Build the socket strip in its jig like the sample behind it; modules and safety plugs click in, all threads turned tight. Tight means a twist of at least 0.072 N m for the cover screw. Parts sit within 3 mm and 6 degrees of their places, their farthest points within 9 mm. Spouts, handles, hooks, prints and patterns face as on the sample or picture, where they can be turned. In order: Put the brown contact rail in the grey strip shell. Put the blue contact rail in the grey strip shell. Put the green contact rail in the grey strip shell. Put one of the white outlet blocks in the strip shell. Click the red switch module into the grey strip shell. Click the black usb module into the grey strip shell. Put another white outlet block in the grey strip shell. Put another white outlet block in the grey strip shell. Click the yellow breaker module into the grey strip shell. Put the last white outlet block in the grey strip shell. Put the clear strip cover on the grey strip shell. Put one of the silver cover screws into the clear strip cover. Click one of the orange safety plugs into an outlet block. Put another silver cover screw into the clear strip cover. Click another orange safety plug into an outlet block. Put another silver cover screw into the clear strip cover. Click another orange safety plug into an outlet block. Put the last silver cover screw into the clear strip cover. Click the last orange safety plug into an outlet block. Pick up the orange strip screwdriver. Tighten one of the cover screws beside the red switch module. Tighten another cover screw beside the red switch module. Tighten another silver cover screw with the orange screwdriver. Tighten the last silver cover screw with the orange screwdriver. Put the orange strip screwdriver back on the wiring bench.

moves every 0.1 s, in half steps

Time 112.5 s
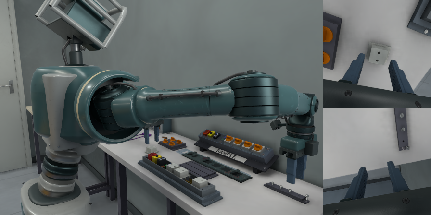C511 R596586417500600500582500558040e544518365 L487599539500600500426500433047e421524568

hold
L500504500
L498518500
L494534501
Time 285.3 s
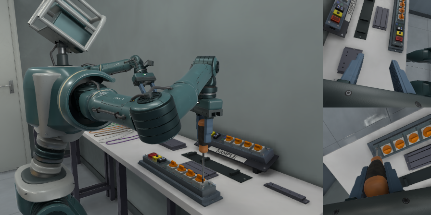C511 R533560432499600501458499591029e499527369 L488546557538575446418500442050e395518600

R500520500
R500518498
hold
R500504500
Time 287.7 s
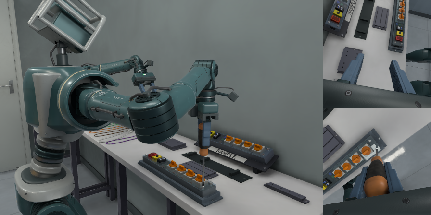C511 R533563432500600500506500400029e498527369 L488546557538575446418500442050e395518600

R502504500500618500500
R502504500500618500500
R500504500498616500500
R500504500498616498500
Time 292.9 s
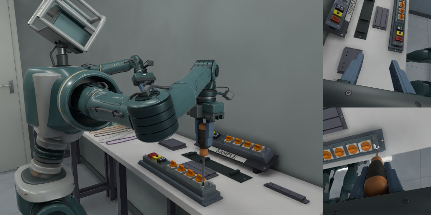C511 R533563432500600500549500413029e498527368 L488546557538575446418500442050e395518600

R500504500500618498500
R500506498500618500500
R502506498500618500500
R500506500500618500500
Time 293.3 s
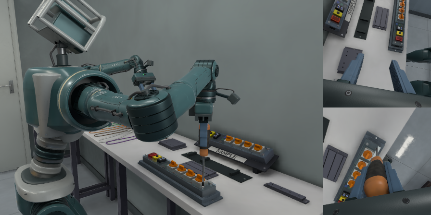C511 R533563432500600500468500405029e498526368 L488546557538575446418500442050e395518600

R500504500498618500500
R500506500498618500500
R500502500498608500500
R500492500
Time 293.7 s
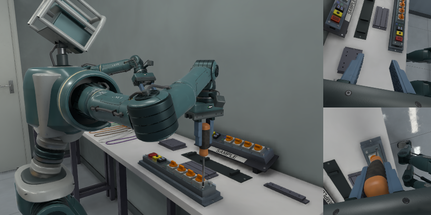C511 R533563432500600500411500454029e498526368 L488546557538575446418500442050e395518600

R500482498498502500500
R500482498500444500500
R502492500500406500500
R502498500500388500500
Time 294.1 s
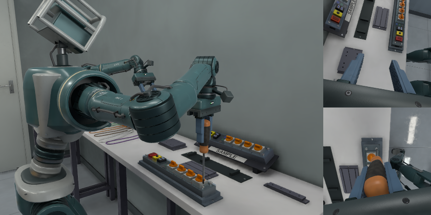C511 R533560432500600499440499420029e499527369 L488546557538575446418500442050e395518600

R502500500500386500500
R500500500500386498500
R500500500500384498500
R500500500500384500500
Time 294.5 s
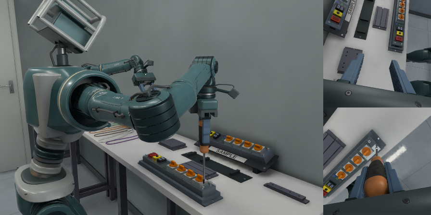C511 R533560432501600499520499402029e499527369 L488546557538575446418500442050e395518600

R502500500500384502500
R502498500500386500500
R500498500500384500500
R500500500500386500500
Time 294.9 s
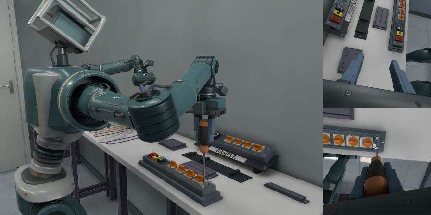C511 R533560432501600500586499449029e498526369 L488546557538575446418500442050e395518600

R500500502500386500500
R500500502500386500500
R500500502500384500500
R500500502500384500500
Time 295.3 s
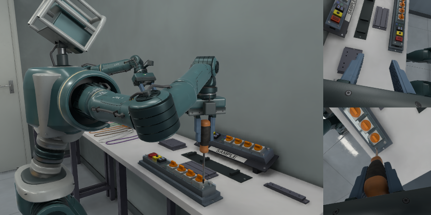C511 R533560432500600500595500530029e498526369 L488546557538575446418500442050e395518600

R500500500500384500500
R500500500500386500500
R498498500500384500500
R498498502500384500500
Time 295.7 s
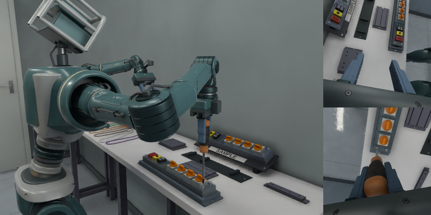C511 R533560432500600501542499591029e498526369 L488546557538575446418500442050e395518600

R498500500500384500500
R500500500500384500500
R500502500500390500500
R498512500498418500500
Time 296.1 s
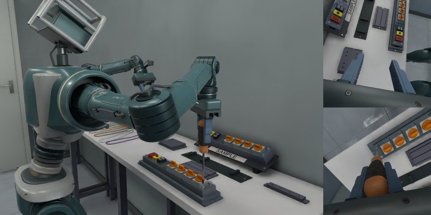C511 R533561432499600501464499593029e499526369 L488546557538575446418500442050e395518600

R498522500500450500500e498502496
R500518500500476500500e498502496
Re500500498
hold
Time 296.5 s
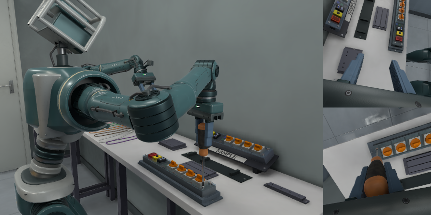C511 R533563432499600500449499586029e498527369 L488545557538575446418500442050e395518600

hold
R500504500500548500500
R500504500500594500500
R500504500500616500500
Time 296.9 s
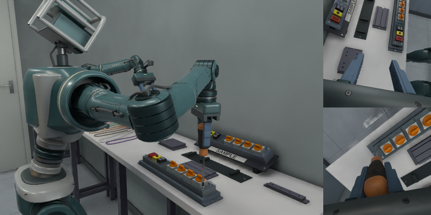C511 R533563432500600500489500599029e498526368 L488546557538575446418500442050e395518600

R502504500500616500500
R502504500500618500500
R502504500500618500500
R502504500500618500500
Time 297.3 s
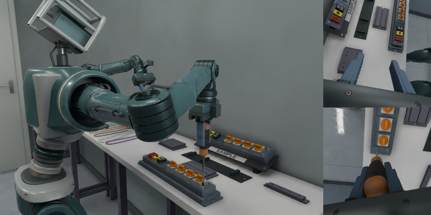C511 R533563432500600500566500575029e498526368 L488546557538575446418500442050e395518600

R502504500500618500500
R502504500500618500500
R502504500500618500500
R502504500500618500500
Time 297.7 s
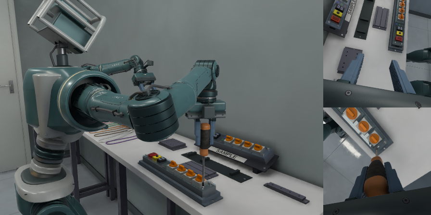C511 R533563432500600500600500501029e498526369 L488546557538575446418500442050e395518600

R502504498500618498500
R500504498500618498500
R502504498500616498500
R502504500500616500500
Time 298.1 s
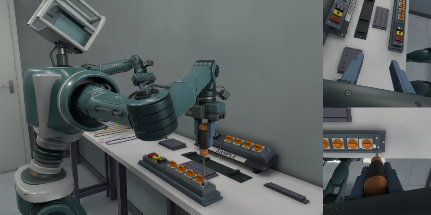C511 R533563432500600500568500427029e498526368 L488546557538575446418500442050e395518600

R502504500500618500500
R500504498500618498500
R500504498500618498500
R500504500500618500500
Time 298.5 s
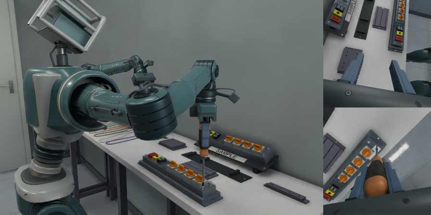C511 R533563432500600500491500400029e497526368 L488546557538575446418500442050e395518600

R500504500498618500500
R500504500498618500500
R500506500500618500500
R500506498500618500500
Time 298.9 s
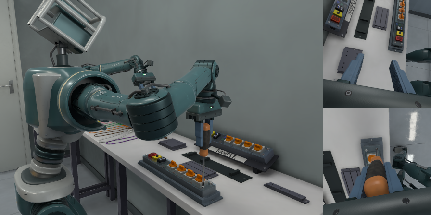C511 R533563432500600500420500440029e498526368 L488546557538575446418500442050e395518600

R500504500500610500500
R500500500498568500500
R500496500498522500500
R500492498500496500500
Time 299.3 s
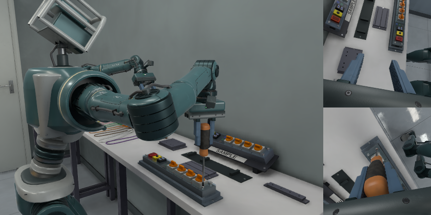C511 R533563432499600500403499474029e498526368 L488546557538575446418499442050e395518600

R500488498500492500500
R500488500500492500500
R500490500500484500500
R502494500500448500500
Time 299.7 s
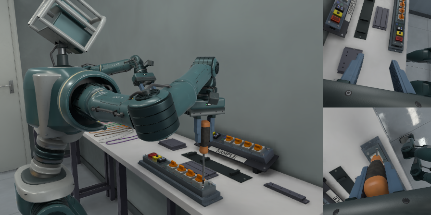C511 R533560432499600500407499463029e498526369 L488546557538575446418500442050e395518600

R502498500500408500500
R502500500500390498500
R500500500500386498500
R500500500500386500500
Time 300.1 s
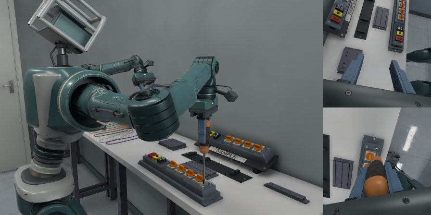C511 R533560432500600500461500408029e498526369 L488546557538575446418500442050e395518600

R502500500500384500500
R502500500500384500500
R500498500500386498500
R500498502500386500500
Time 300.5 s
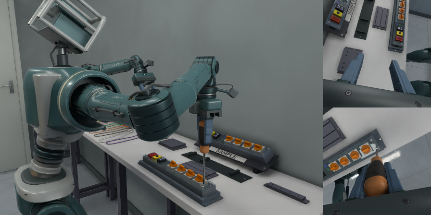C511 R533560432501600500542500409029e498526369 L488546557538575446418500442050e395518600

R500500502500386500500
R502502502500384500500
R500500500500384500500
R500498502500386500500
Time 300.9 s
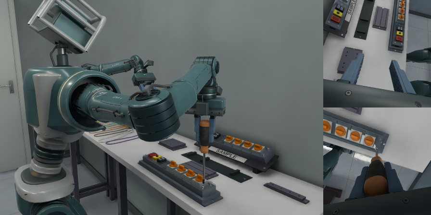C511 R534560432500600500596500471029e498526369 L488546557538575446418500442050e395518600

R500500502500386500500
R500500502500386500500
R498500500500384500500
R498498500500384500500
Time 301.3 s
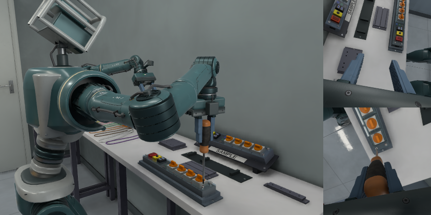C511 R533560432500600500586500551029e499526369 L488546557538575446418500442050e395518600

R498498500500384500500
R498500500500384500500
R498500500500386500500
R500500500500386500500
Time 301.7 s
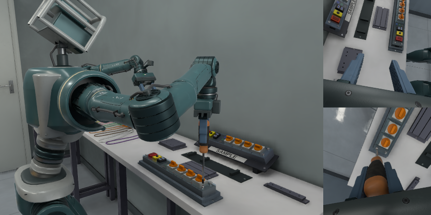C511 R533560432500600500519500598029e498526369 L488546557538575446418500442050e395518600

R500502500500390500500
R500512500500416500500
R498522500500450500500e495498495
R498518498500478500500e498500496
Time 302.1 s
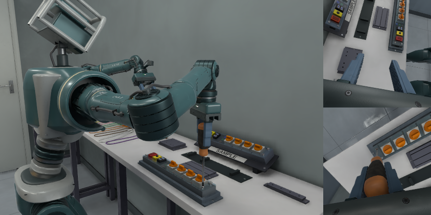C511 R533563432499600500468499595029e498526368 L488546557538575446418500442050e395518600

R500506500500492500500
hold
hold
R500504500500548500500
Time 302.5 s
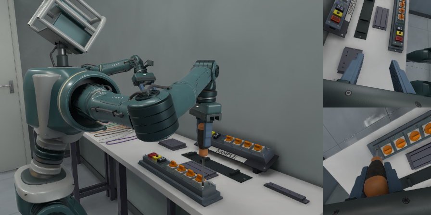C511 R533563432499600500469500595029e498526368 L488546557538575446418500442050e395518600

R500504500500594500500
R502504500500614500500
R502504502500616500500
R502504500500618500500
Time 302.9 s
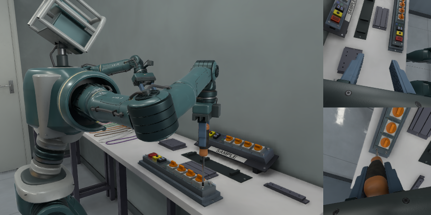C511 R533563432500600500547500588029e498526368 L488546557538575446418500442050e395518600

R502504500500618500500
R502504500500618500500
R502504500500618500500
R502504500500618500500
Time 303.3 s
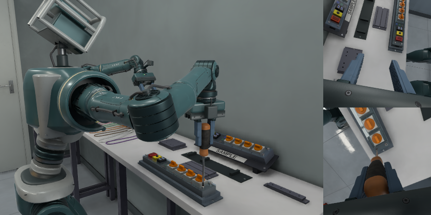C511 R533563432500600500597500524029e498526369 L488546557538575446418500442050e395518600

R502504500500618500500
R502504498500616500500
R502504498500616500500
R500504498500618498500
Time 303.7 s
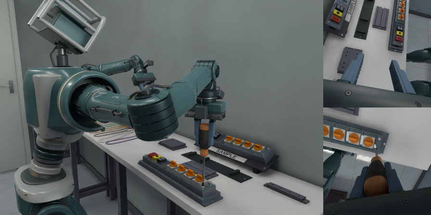C511 R533563432500600500583500445029e498526368 L488546557538575446418500442050e395518600

R500504498500618498500
R502504498500618500500
R502504498500618500500
R500504500500618500500
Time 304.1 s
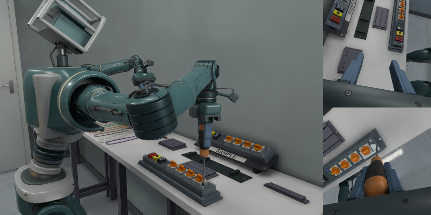C511 R533563432500600500514500401029e497525368 L488546557538575446418500442050e395518600

R500504500498618498500
R500504500498618500500
R500504500500618500500
R500504498500618500500
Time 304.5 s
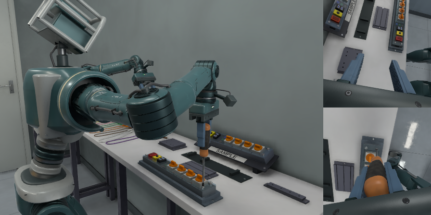C511 R533563432500600500436500423029e498525368 L488546557538575446418500442050e395518600

R498502500500608500500
R500492500
R500482500498502500500
R502482498500444500500
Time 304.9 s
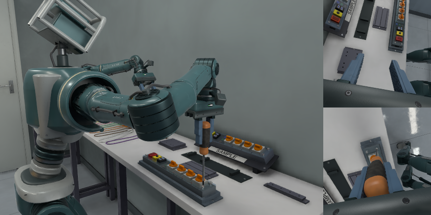C511 R533561432499600499418499443029e498526369 L488546557538575446418500442050e395518600

R502492500500406500500
R502498500500388498500
R502500500500386498500
R502498500500386500500
